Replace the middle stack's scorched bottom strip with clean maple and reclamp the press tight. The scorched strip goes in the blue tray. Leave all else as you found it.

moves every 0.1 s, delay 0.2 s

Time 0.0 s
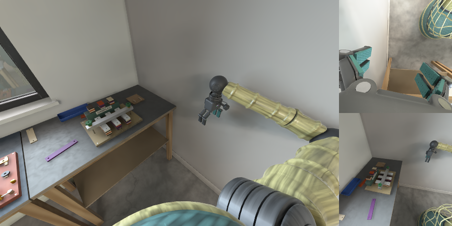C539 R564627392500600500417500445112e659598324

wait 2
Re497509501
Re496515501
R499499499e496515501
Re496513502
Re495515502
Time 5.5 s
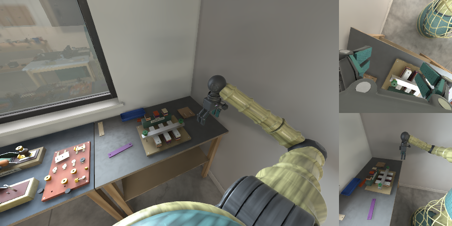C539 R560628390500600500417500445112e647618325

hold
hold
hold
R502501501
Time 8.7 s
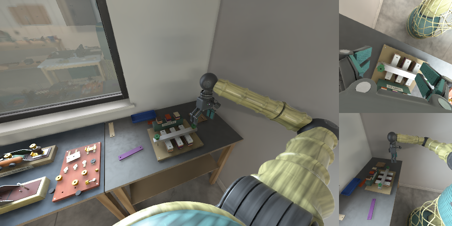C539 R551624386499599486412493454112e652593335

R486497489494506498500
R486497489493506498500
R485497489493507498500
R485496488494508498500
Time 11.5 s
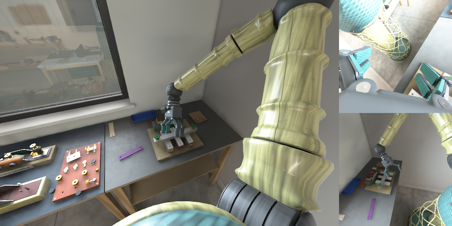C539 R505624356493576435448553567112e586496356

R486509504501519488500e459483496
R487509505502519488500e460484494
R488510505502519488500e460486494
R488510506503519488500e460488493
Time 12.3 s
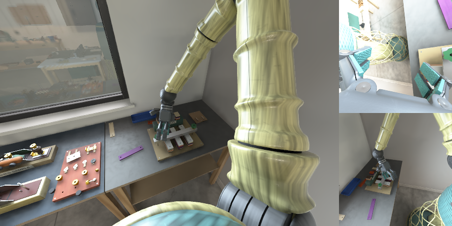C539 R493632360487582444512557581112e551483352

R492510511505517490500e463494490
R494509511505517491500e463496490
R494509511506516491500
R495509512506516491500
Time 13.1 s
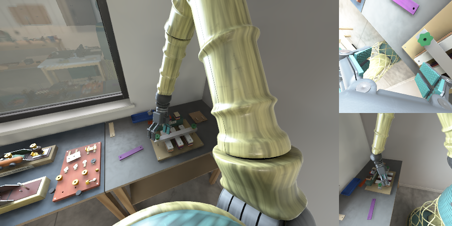C539 R488641370488592463564535568112e519479344

R497506512506513494500
R498505511506512495500
R497504511507511495500
R498503511507510495500e475502488
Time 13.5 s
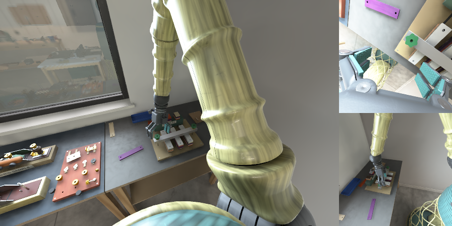C539 R486643375491596474580523555112e506480340

R498502511506510496500e475503489
R498502510506509497500e479503490
R499502509505508497500
R500501508505508497500
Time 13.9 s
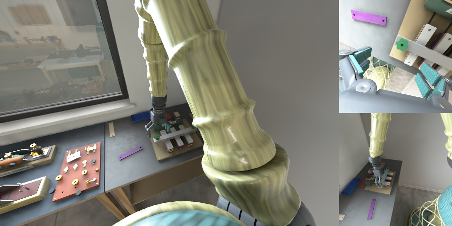C539 R485645380494599484589513543112e496481335

R499501508505507497500
R499501507505506498500
R499500506504506498500
R499500506503505498500
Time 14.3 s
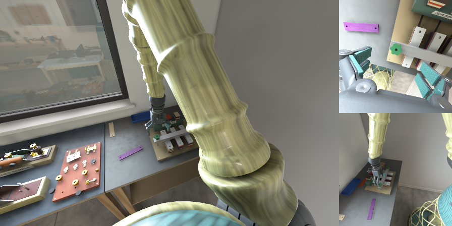C539 R485646384497600492594506533112e489483331

R499500505503504498500
R499500504503503499500
R500500503502503499500e493502495
R500500502502502500500
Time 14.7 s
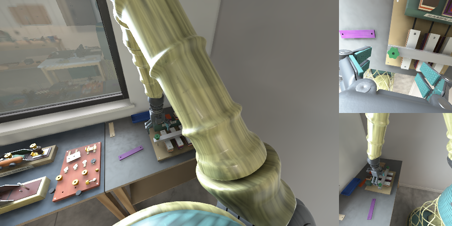C539 R485646387499600497597502526112e484484329

R500500501501501500500
R500499501501501500500
hold
hold
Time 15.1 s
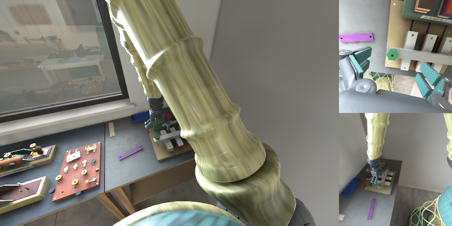C539 R485646388500600500597500523112e483484328

R500500499500500500460
R500500499500500500460
R500500500500500500460
R500499500500500500460
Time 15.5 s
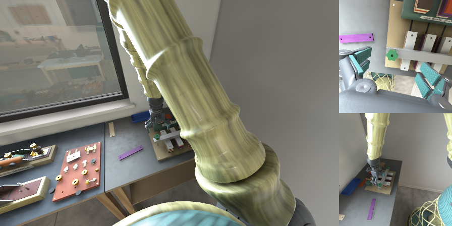C539 R485646388500600500597500522112e483484328

R500499500500500500482
hold
R499500499
hold
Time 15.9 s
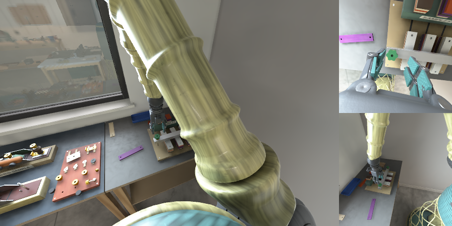C539 R485646388500600500597500522058e483484327

hold
hold
R499502499500502499500
R497507498500505499500
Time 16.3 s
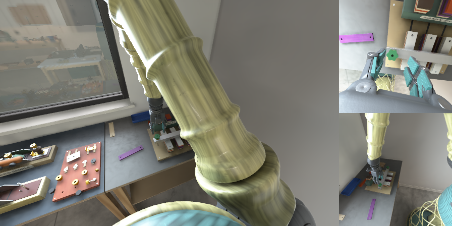C539 R485646388500600500597500522058e483484327

R493517497500508500500
R492526496500509500500
R496528497500506500500
R499524499
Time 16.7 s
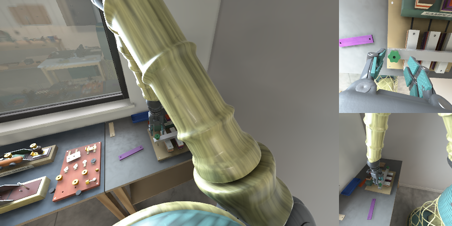C539 R483651387500600500599500514058e479487328

R500515499
R500508499500500500500
hold
hold
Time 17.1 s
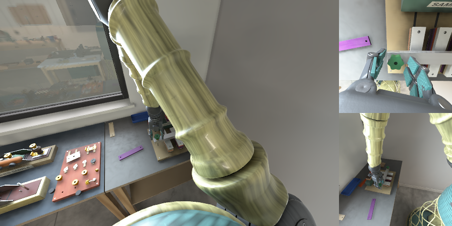C539 R482660386500600500599500510058e477493334

hold
hold
R501500500
R501501500500500500467e496502499
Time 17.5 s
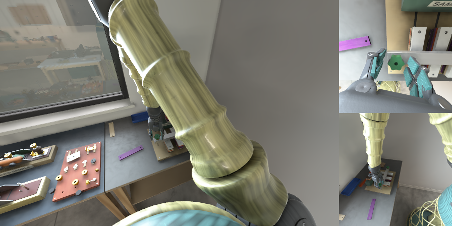C539 R482660386500600500599500510058e477494335

Re495502499
R499500500
hold
hold
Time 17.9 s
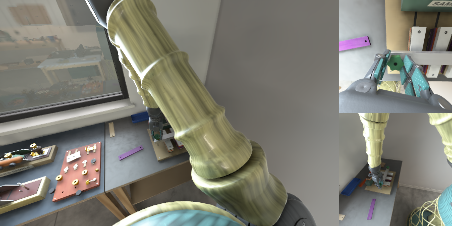C539 R482661386500600500599500510036e476495335

hold
R500499500500482500500
R500499500500463500500
R500500500500451500500
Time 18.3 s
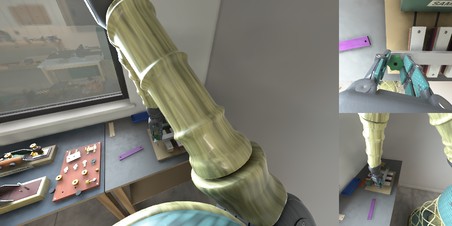C539 R482661387501600500599499513036e476495334

R500500500500445500500
R500500500499442500500
R500500500499443500500e532495517
R500500499499443501500
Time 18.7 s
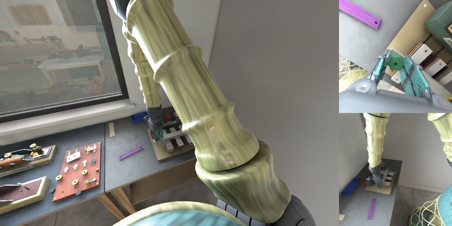C539 R482661387501600500564499576036e486492340

R500500499499443501500
R499500499499443500500
R499500499499443500500
R499500499499443500500
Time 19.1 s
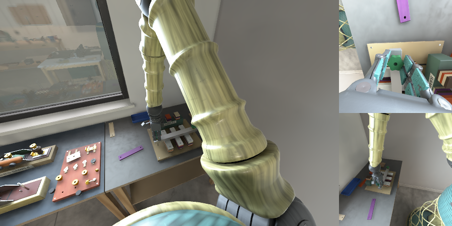C539 R482660386500600501485499599036e498490346

R500500499499443500500e530502516
R500500499499443500500
R500500499499443499500
R500500499499443499500
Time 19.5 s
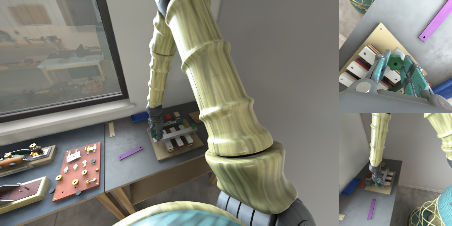C539 R482660387500600501415499553036e509490352

R500500499499443499500e535508517
R500500499499443499500
R500500499499443499500
R500500498500443499500e538514518
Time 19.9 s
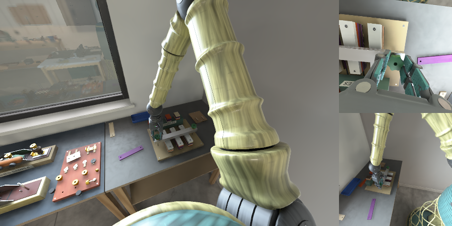C539 R482660387500600500404500471036e522492358

R500500498500443500500
R500501498500443500500
R500501499500443500500
R500501499499443500500
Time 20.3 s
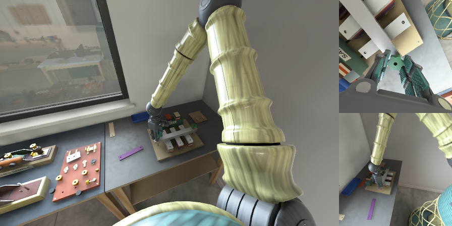C539 R482660386500600500458500409036e539498366

R500501499499443500500e537523514
R500501499499443501500
R500501499499445501500
R500501499499446500500e525520509
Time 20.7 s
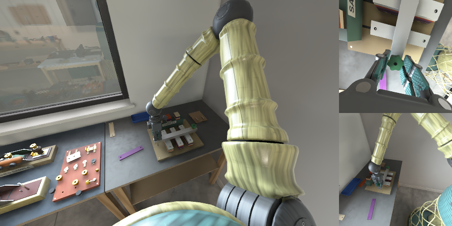C539 R482660387501600501541500409036e553506371

R500501499499446500500
R500501499499446500500e520519507
R500501499499447500500
R500501499499456500500e513514505
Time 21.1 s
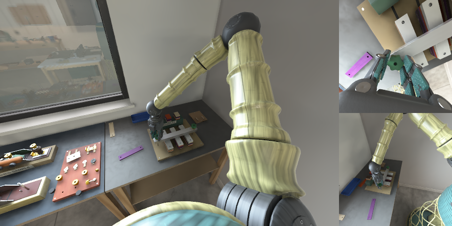C539 R482660387500600501595500467036e563514375

R499501499499469500514
R499501499499483500500
hold
hold
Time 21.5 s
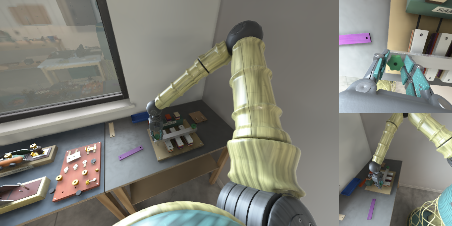C539 R482660387500600500597500524049e569520377

hold
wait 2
R500500500500517499500e496497499
R500499500500536499500
R499499499500547500500e488488496
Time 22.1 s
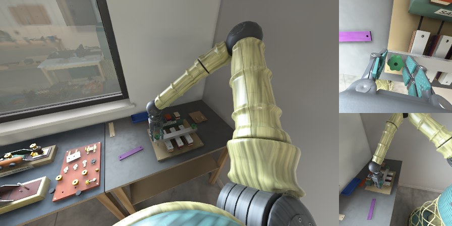C539 R482660386500600500597500526050e569520377

R499499499501550500500
R500500499500552500500e483485495
R500500500500554500500e483485494
R500499500500555500500
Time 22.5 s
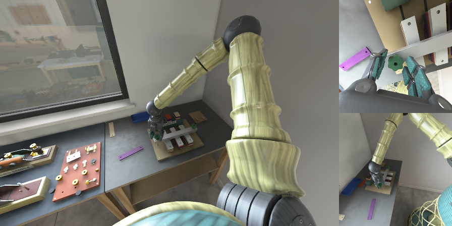C539 R482660386500600500594500465050e564515375

R500499499500555499500e476482491
R500499499500555499500
R499500500500556499500e470481489
R499499500500557500500
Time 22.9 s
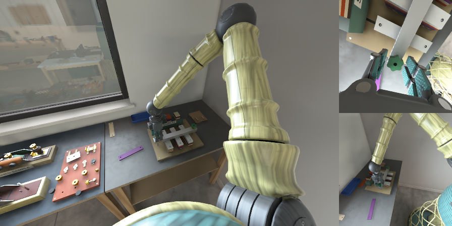C539 R482660386500600500539500408050e555508372

R500500500501557500500e464480486
R500499500501557499500
R500499499500558499500
R500499499500558500500
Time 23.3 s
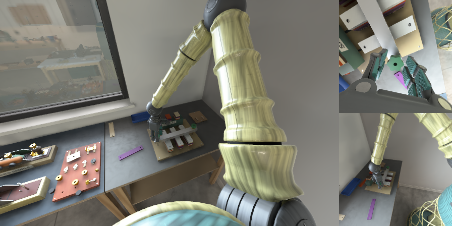C539 R482660387500600500448500415050e537498365

R500500500500557500500
R500500500500557500500e468492485
R500500500500557500500
R500499500500557500500
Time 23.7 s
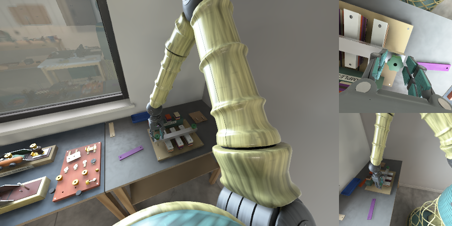C539 R482660386500600500404500474050e524493360

R500499500500557499500
R499499499500557499500e472497487
R499500499500556500500
R500500500501556500500
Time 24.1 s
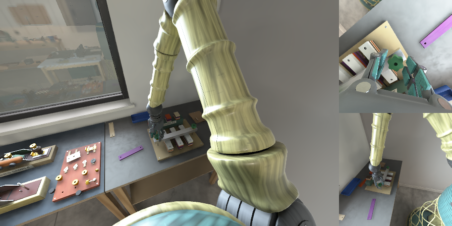C539 R482660387500600500417500556050e511491353

R500500500500557500500
R500499499500557500500
R500500499500557500500e476501487
R500500500500557500500
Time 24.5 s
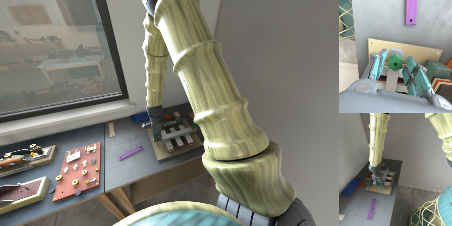C539 R482660387500600500487500599050e500490348

R500500500500557500500e473504485
R500500500500557499500e471505484
R499500499500557499500
R499499499501547500500
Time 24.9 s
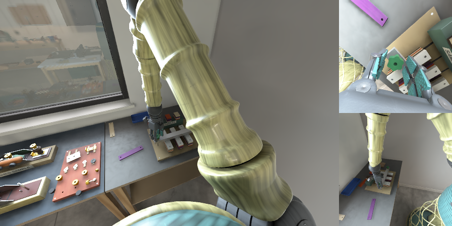C539 R482660387500600500566501575050e489491342

R500499500501532500475
R500499500500517500500
R500500500500507500500
hold
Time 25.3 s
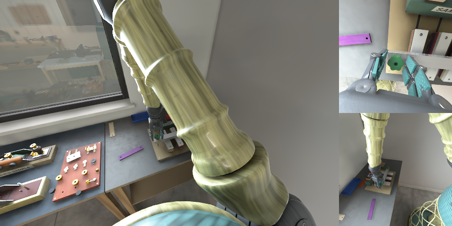C539 R482660386500600500599500516050e479493336

hold
hold
hold
hold
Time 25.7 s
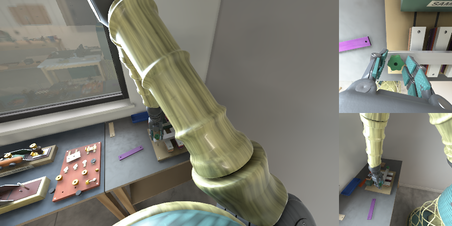C539 R482660386500600500600500509042e477494335

hold
hold
R500500500500482500500
R500500500500463500500
R500500500500450500500e528493516
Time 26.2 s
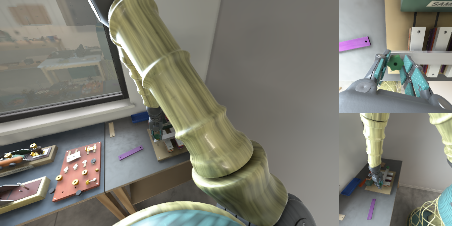C539 R482660386500600500600500510035e477494335

R500500500500445500500
R500500500499443500500
R500500500500442500500e529496516
R500500500500442500500
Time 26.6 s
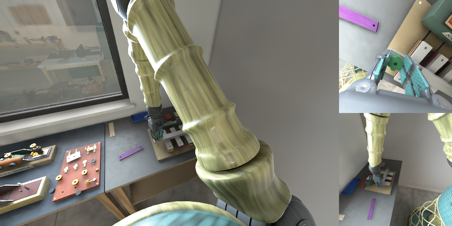C539 R482660387500600500572500569035e487491341

R500500500500442500500
R500500500500443500500e527500514
R500500500499443500500
R500500499500443500500
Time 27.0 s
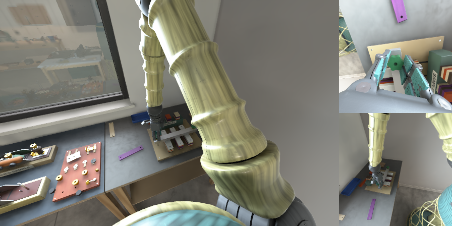C539 R482660387500600500494500600035e499490347

R500500499500443500500e527502514
R500500499499442499500
R500500499499442500500
R500500499500443500500e532507516
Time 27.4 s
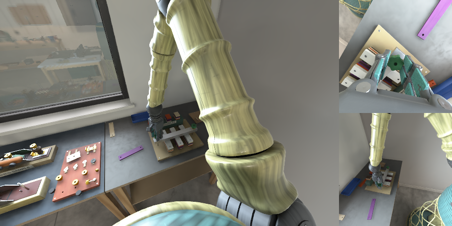C539 R482660387500600500421500561035e511490353

R500501499500443499500
R500501499499443499500
R500501499500443500500e539514517
R500501499500443500500
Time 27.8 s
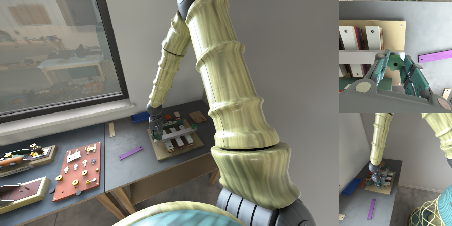C539 R482660387500600500402500480035e524493359

R500501499500442500500
R500501499500442500500
R500501499500443500500e538522517
R500501499500443500500
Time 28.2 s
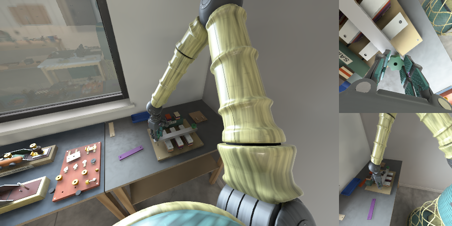C539 R482659387500600500452500412035e540499366

R500501500500443500500
R500501500500443500500e529522511
R500501500500445500500
R500501500499446500500e522519508
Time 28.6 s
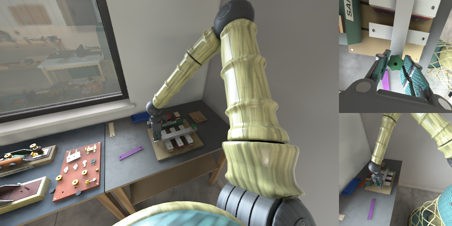C539 R482660387500600500534500406035e555507372

R500501500499447500500
R500501500500448500500e518517506
R500501500500448500500
R500501500499455500500e512513504
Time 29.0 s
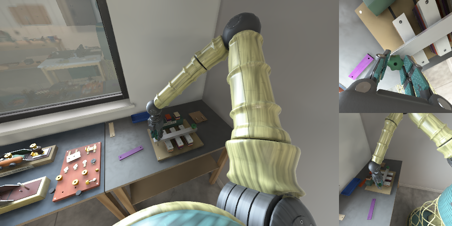C539 R482660387500600500592500460035e565515375

R500501500500467500500
R500501500500481500515
hold
hold
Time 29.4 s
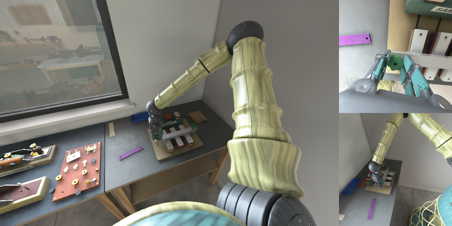C539 R482659387500600500597500524035e570520377

R500500499500500500500
hold
hold
hold
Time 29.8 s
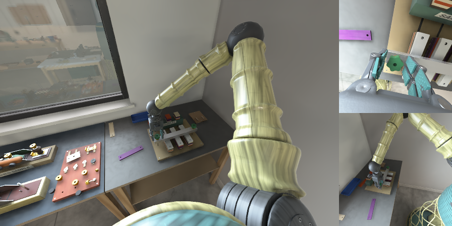C539 R482660387500600500595500531050e570520377

R500500499500518500500e498498500
R500500499500537500500
R499499499500547499500e488489497
R499499500500550500500
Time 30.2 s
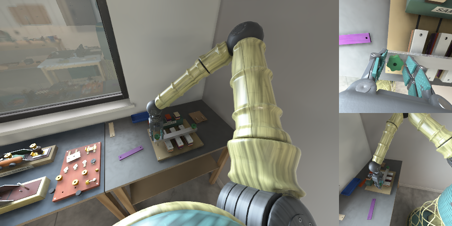C539 R482660387500600500599500513050e570520377

R500499500500553500500
R500499499500554500500e481484494
R499500499500555499500
R499500499500555500500e477483492
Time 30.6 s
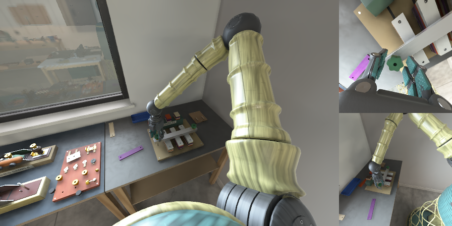C539 R482660387500600500581500441050e564515375

R499499500500556500500
R500499500500557500500e472481489
R500499500500557499500
R500500499500557499500e465481487
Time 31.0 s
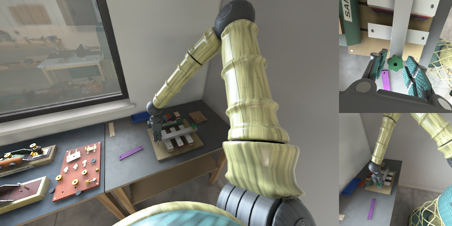C539 R482660387500600500512500401050e554507372

R499499500501558500500
R499499499500558500500
R500499499500558500500e463485484
R500500500500558499500
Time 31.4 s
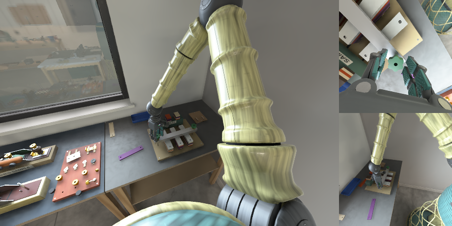C539 R482660387500600500433500426050e539498366

R500500500500557499500
R499499499500557500500e467492484
R500499499500557500500
R500499500500558500500
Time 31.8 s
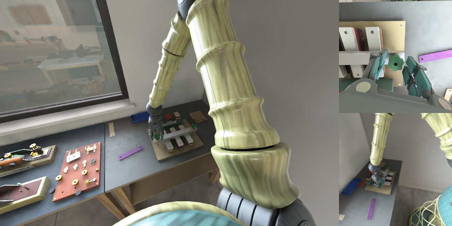C539 R482660387500600500400500503050e523493359

R500500500500557500500e471496486
R500500500500557499500e473497487
R500500499500557499500
R499499499501557500500
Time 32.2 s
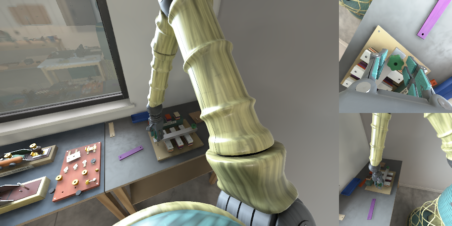C539 R482660387500600499446500584050e507490351

R500499499501557500500e475500487
R500500500500558500500
R500500500500557500500
R499500500500557500500
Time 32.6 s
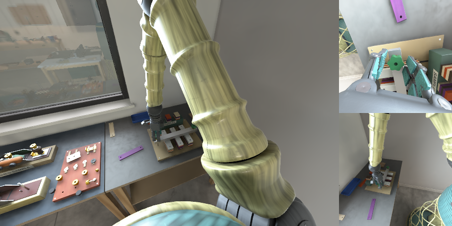C539 R482660387500600500518500598050e499490347

R499500499500557500500e472505484
R499500499500557500500
R501500499500548500500
R500499500500533500475e472507484
